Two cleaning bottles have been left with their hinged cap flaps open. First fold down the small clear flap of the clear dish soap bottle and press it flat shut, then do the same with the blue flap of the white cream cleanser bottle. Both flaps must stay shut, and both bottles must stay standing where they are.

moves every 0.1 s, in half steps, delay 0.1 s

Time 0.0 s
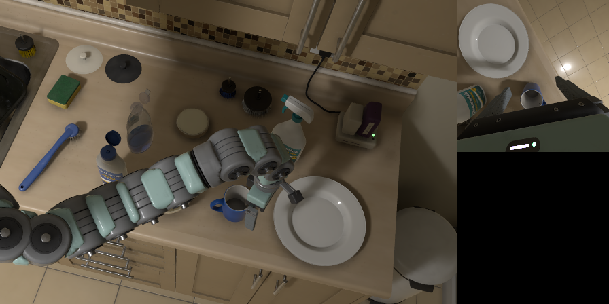C562 R551797362506600495450498414110e496724346

hold
R500496500
R500482500e500482500
R500466500e500464500
R502452502e500452500
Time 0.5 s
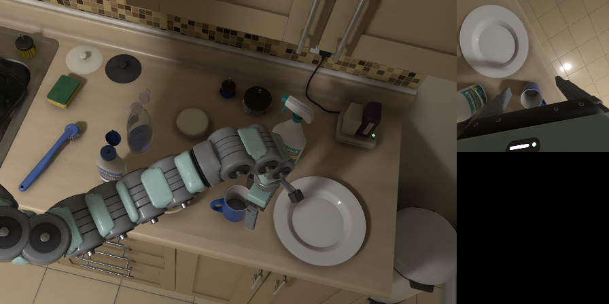C562 R551794362506600495450498414110e496723346

R500446500e500452500
R500452500e500456500
R500460500e500460500
R500460500e500460500
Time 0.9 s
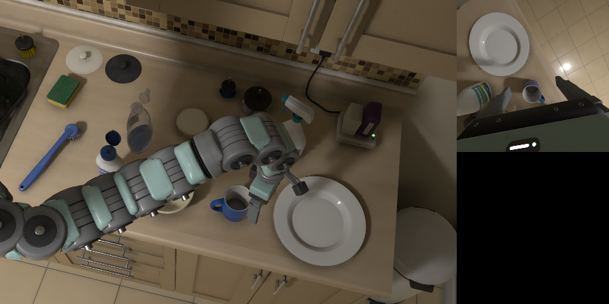C562 R551784362506600495450498414110e496713346

R500462500e500462500
R502472500e500468500
R500488500e500482500
hold
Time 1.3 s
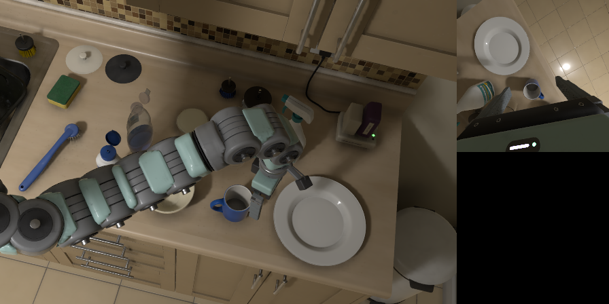C562 R551777362506600495450498414110e496705346

hold
hold
hold
B500501500
B500507500
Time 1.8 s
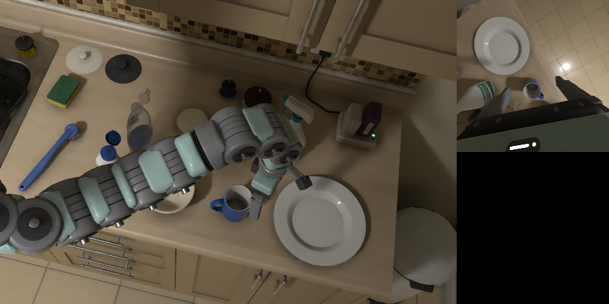C562 R551777362506600495450498414110e496704346

B500517500
B500528500
B500538500
B500547500
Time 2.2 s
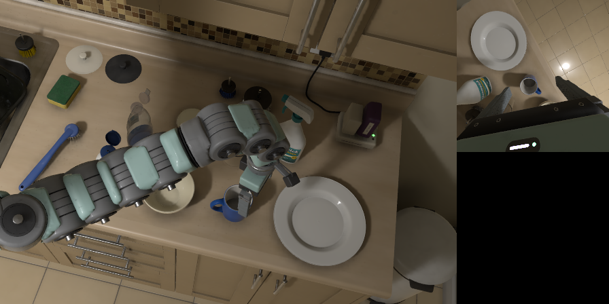C562 R542777364506600495450498414110e489704348

B501555500
B501560500
B500564500
B500565500
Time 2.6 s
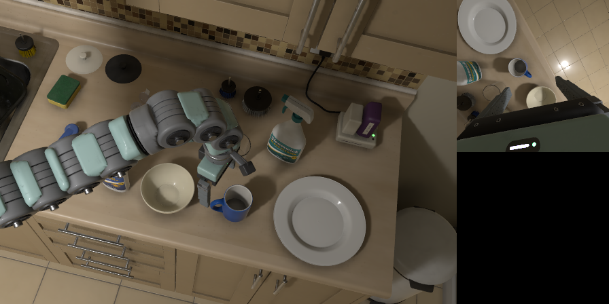C562 R518777370506600495450498414110e466704353

R500500500 B500565499
B501562499
B500558500
B500552500
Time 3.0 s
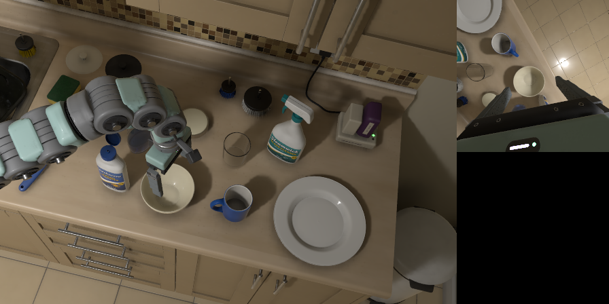C562 R490777375506600495450498414110e439704359

B500545500
B501536500
B500525500
B500514500
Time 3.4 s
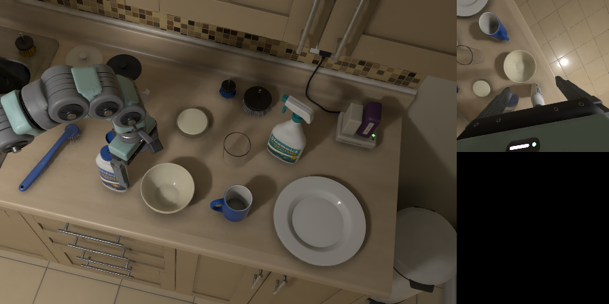C562 R472777380506600495450498414110e419704363

hold
hold
hold
hold
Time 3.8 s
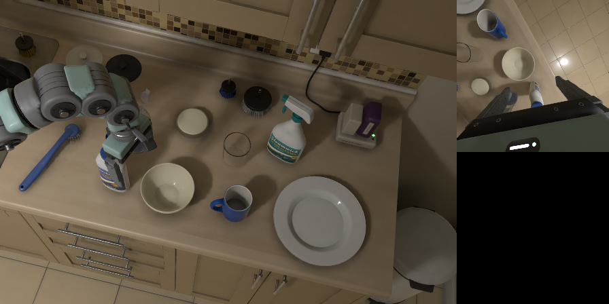C562 R470777380506600495450498414110e415704364

hold
R506494501496498496460
R512488503493496489460
R521482510488492481460e473508536
R527478516486490477460e459536573
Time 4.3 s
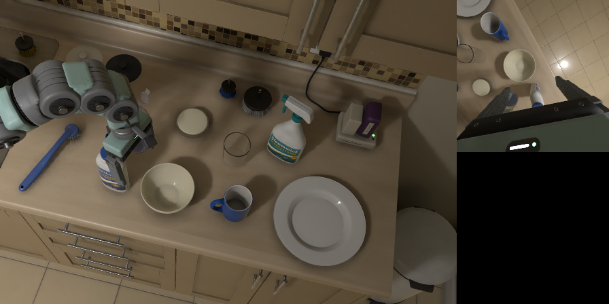C562 R472776380509599492451498413107e414703365

R525476538486490475460e450548604
R524476548484490472460e450540608
R521476572484488472460e450532608
R518476590486488473460e454532610
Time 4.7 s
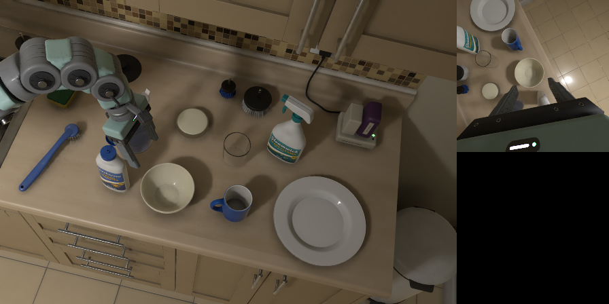C562 R477771388528595485457498410071e405711383

R509482603490488477460e454532604
R500486606492488481460e461526593
R492490608493488485460e467512573
R486490609497490488465e471500558
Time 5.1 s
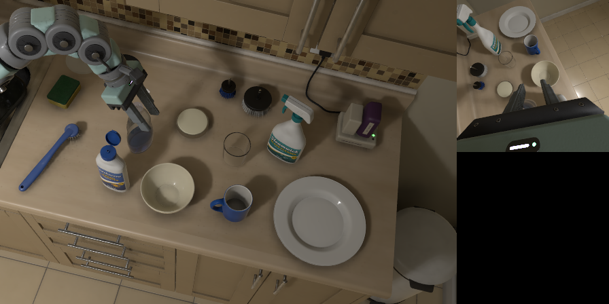C562 R479767408544588482465498406035e397716403

R480494607499492492500e477494550
R474496606501492494500
R473496600502492496500
R469496594502492496500
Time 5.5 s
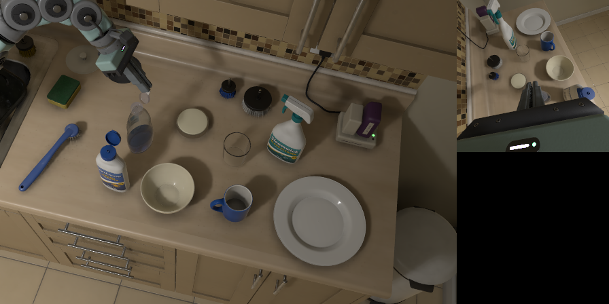C562 R475765431550585483471498404000e392715415

R473498574
R479500552502496500500
R491498527
R495500514
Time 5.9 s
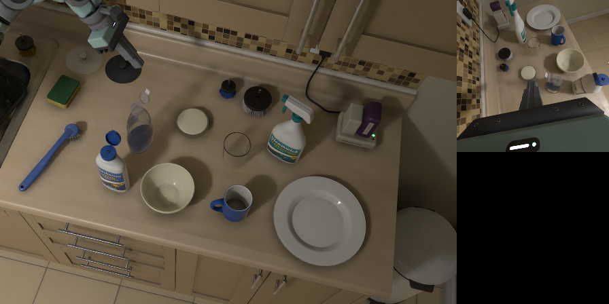C562 R469765446552584486475499403000e389713422

hold
hold
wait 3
R502498500
hold
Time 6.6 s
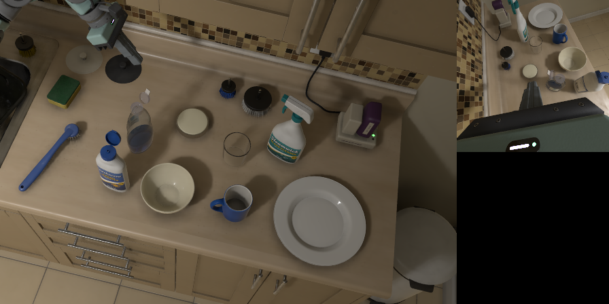C562 R468765448552584487475500403000e389713422

hold
hold
R511514493
R525530486
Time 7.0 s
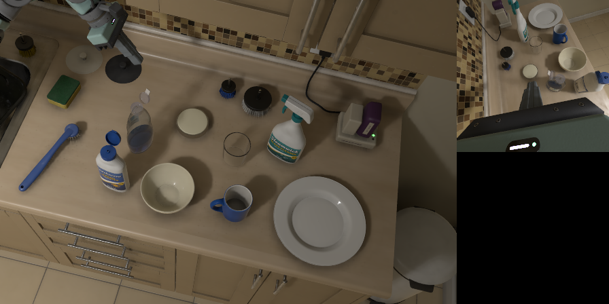C562 R469765448552584487475500403000e389712422

R536544479
R540550476
R541552474
R537544473500498498500
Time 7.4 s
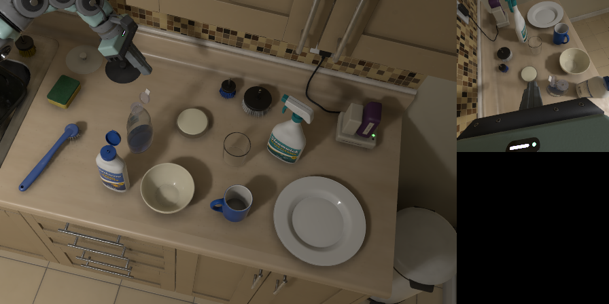C562 R475773444552584486475500403000e395716419

R523534472
R509524473
R496504474
R488490477
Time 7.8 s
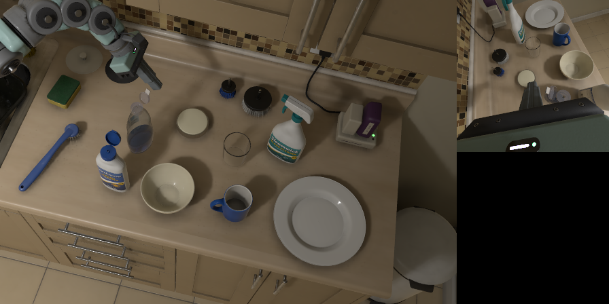C562 R481780438552584486475500403000e399720415

R488478481500500500500
R486480481
R486480479
R486482479
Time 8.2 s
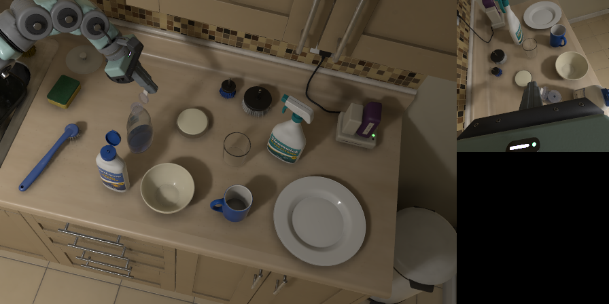C562 R478777434552584487476500403000e394722414

R482490480
R480498476
R480500476
R480508478
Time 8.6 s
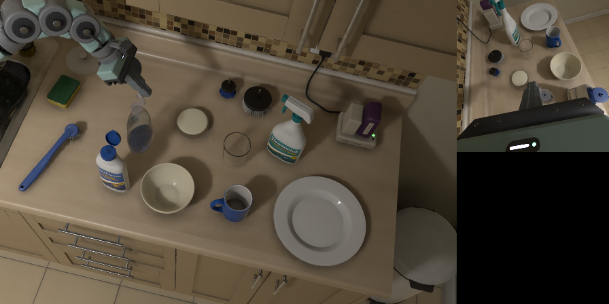C562 R475774429552584487476500403000e388723414

R484516480e475524508
R489516485e481526508
R493518491
R496518496
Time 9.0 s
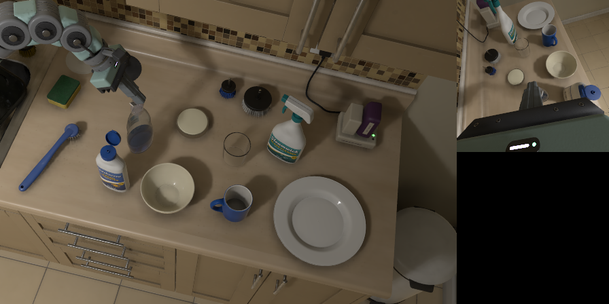C562 R471777425552584487476500403000e383728415

R498518500
R498514500
hold
R498506500
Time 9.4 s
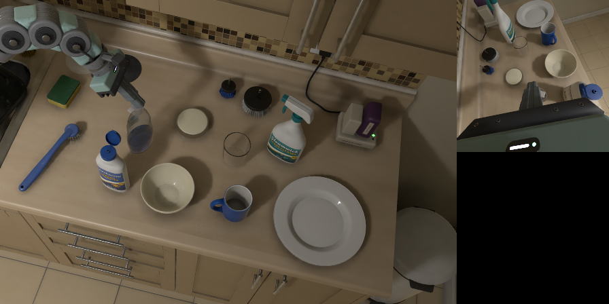C562 R471780424553584487476500403000e382730415

hold
hold
R502488500500498500500
R508470503500494500500
R521454510500488498500
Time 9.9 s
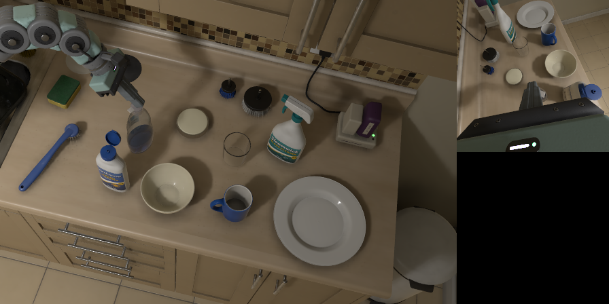C562 R471778425553584487477500403000e382730415

R531452517500484498500
R533462517500484498500
R531476513500486498500
R517488508
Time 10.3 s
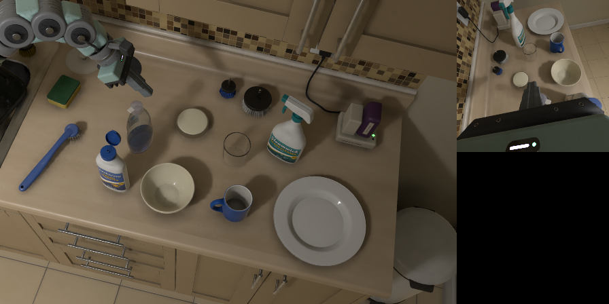C562 R477769428555583492487499401000e387724413

hold
R498502504
hold
B499500500
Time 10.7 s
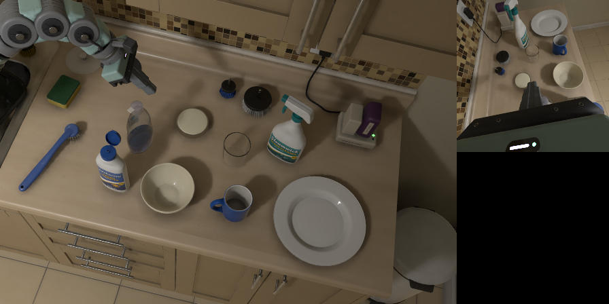C562 R478768428555583494489500401000e389722412

B492504502
B480511506
B467519510
B457524512
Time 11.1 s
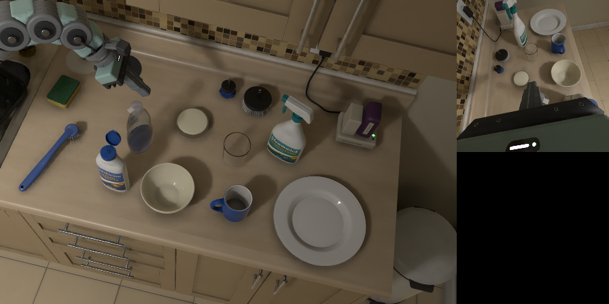C562 R473768426555583495491500400000e385722410

B453527513
B455526513
B463521511
B474514507
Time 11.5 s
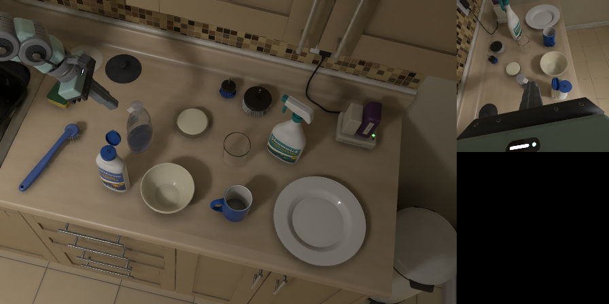C562 R454769415556583497495500400000e367723396

B488507503
hold
hold
hold
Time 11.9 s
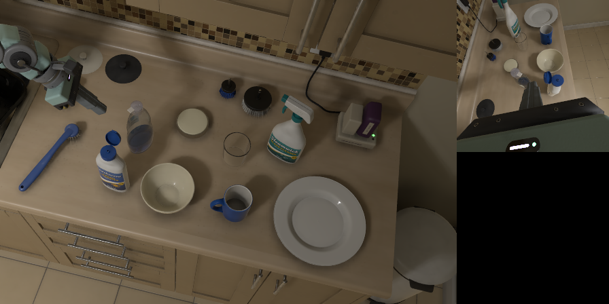C562 R449769412556583497495500400000e360723390

hold
hold
R514516500
R528534500
R539548498
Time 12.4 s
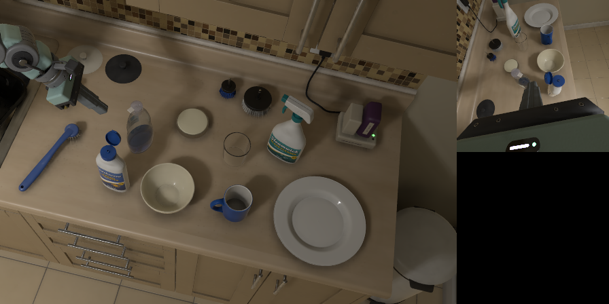C562 R450770413556583497495500400000e362723390

R543552494
R540546490
R531534480
R514514476
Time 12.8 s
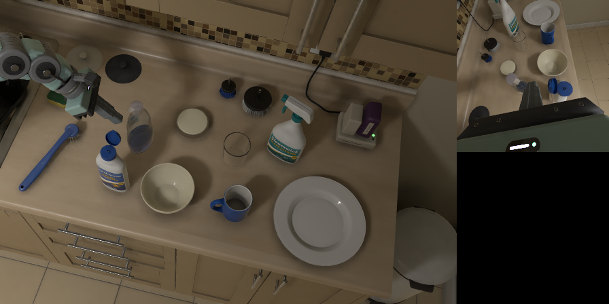C562 R459780411556583496495499400000e371725385

R505494470
R496484473
R494480475
R494474475
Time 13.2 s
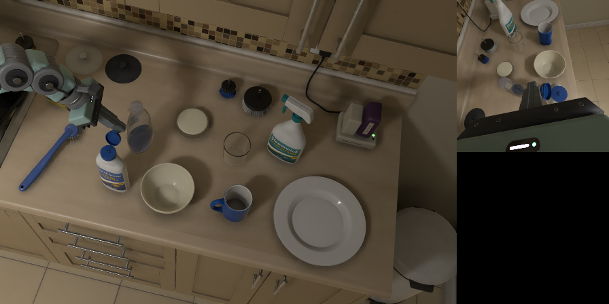C562 R460781406555583497496500400000e370728383

R492480474
R488490470
R489494468500502500500
R489502468
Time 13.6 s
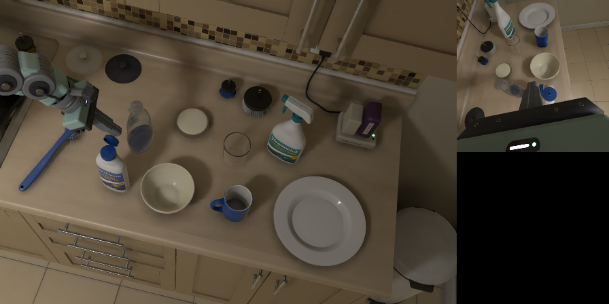C562 R458776400556583498496500400000e367728382

R490504470
R490512474
R489520480
R494520489
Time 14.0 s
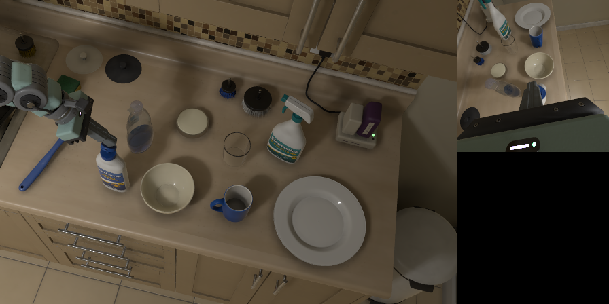C562 R456778394556583498495501400000e363731382

R499518494
R500516498
R498514498
R498508500
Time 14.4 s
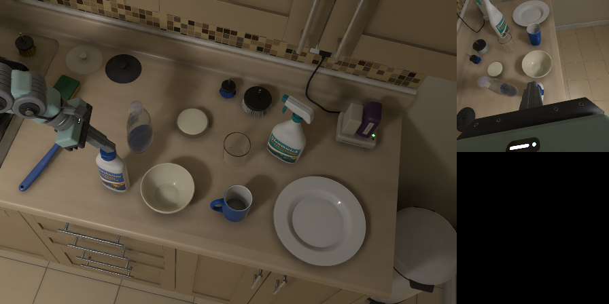C562 R455782392556583497495500400000e362734381

R498508500
hold
hold
R496492499
R494476501500500502540
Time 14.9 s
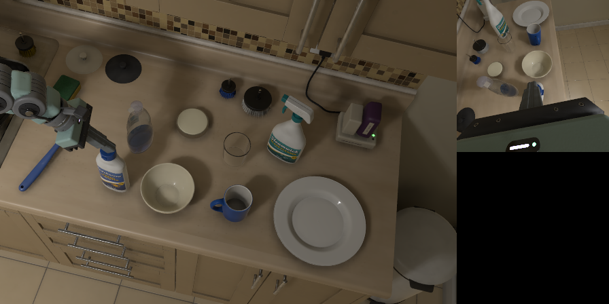C562 R455782392556583497495500400000e362734381

R491464505500500500540
R489464504500500500540
R483466505500500500540
R478468509498500500540
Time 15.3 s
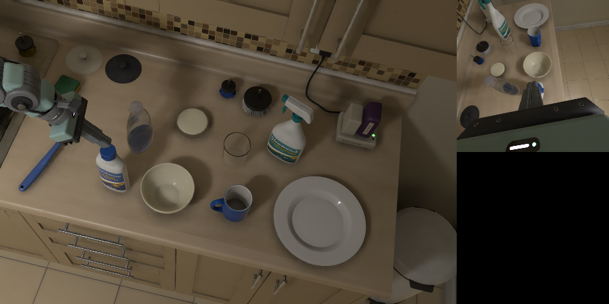C562 R453774393556583498495501400004e360731383

R474470510498500502540
R472472510500500502540
R470474510500500500540
R468480511500502500540
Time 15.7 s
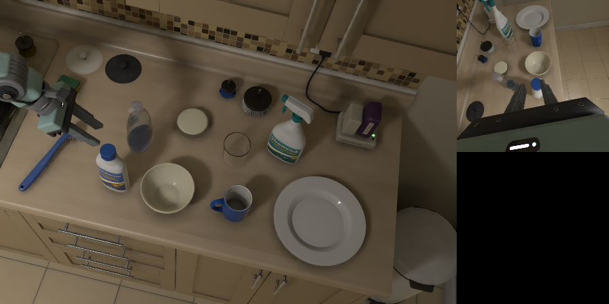C562 R447768395556583498496501400040e356727387

R470482510498502500540
R470484510498500502540
R470486510498500502540
R476488509500502500539
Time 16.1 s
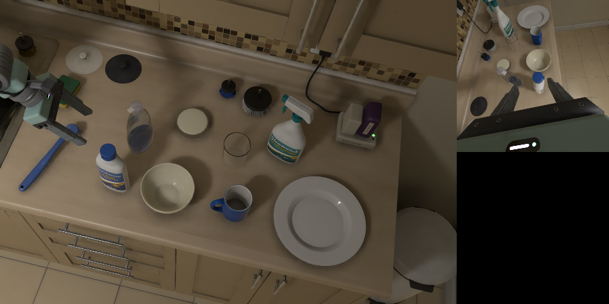C562 R440764397556583498496500400076e350726392

R485494506500500500500
R496498501
hold
hold
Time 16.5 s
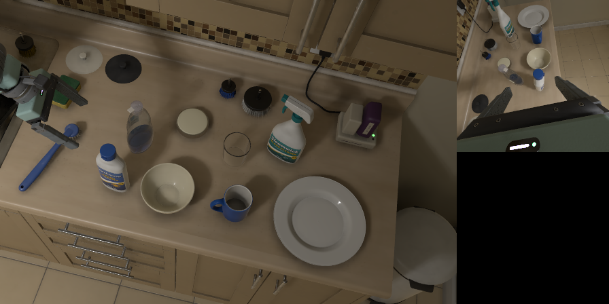C562 R438763398556583498495500400110e347725394

hold
hold
hold
hold
